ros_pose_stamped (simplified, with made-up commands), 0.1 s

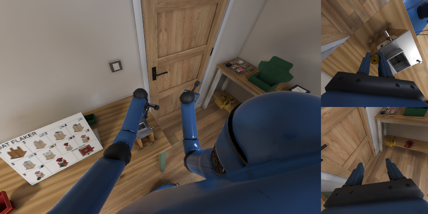R 527 -539 246, 44 -69 -57, -84 -54 0, 64. L 553 -166 170, 0 0 -100, -68 73 0, 26. Base. Camera 95 -37 864, 55 -30 -78, -48 -88 0
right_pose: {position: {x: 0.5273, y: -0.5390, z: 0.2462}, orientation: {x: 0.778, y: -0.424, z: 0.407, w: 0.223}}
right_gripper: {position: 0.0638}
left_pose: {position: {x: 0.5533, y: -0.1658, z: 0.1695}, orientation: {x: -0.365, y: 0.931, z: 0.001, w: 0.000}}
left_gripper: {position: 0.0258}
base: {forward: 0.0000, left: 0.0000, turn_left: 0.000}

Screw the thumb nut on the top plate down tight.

right_pose: {position: {x: 0.5282, y: -0.5390, z: 0.2457}, orientation: {x: 0.778, y: -0.424, z: 0.406, w: 0.223}}
left_pose: {position: {x: 0.5553, y: -0.1657, z: 0.1693}, orientation: {x: -0.136, y: 0.991, z: 0.001, w: 0.000}}
left_gripper: {position: 0.0179}
base: {forward: 0.0001, left: 0.0001, turn_left: 0.000}
